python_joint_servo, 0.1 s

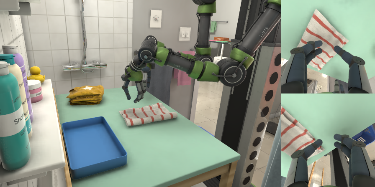R joints 16 -11 125 38 -97 120, 407 -246 900, 0 1 -100, -58 -81 0, 30, tips 0 -24 146, 12 23 147, -12 23 147. L joints -30 19 89 20 -73 149, 549 -95 902, 1 0 -100, 48 -88 1, 30, tips 0 24 146, 12 -23 147, -12 -23 147. Torso joints 655. Base. Camera 890 696 1238, -41 -85 -34, -91 42 3
right.servo_j([0.285, -0.191, 2.177, 0.662, -1.685, 2.092])
right.gripper.move(0.030)
right.move_thumb(0.000, -0.024, 0.146)
right.move_index(0.012, 0.023, 0.147)
right.move_middle(-0.012, 0.023, 0.147)
left.servo_j([-0.530, 0.340, 1.547, 0.351, -1.271, 2.601])
left.gripper.move(0.030)
left.move_thumb(0.000, 0.024, 0.146)
left.move_index(0.012, -0.023, 0.147)
left.move_middle(-0.012, -0.023, 0.147)
torso.move(0.655)
base.move(0.000, 0.000, 0.000)

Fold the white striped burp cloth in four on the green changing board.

right.servo_j([0.217, -0.241, 2.215, 0.627, -1.618, 2.171])
right.gripper.move(0.029)
left.servo_j([-0.546, 0.193, 1.746, 0.328, -1.302, 2.666])
left.gripper.move(0.029)
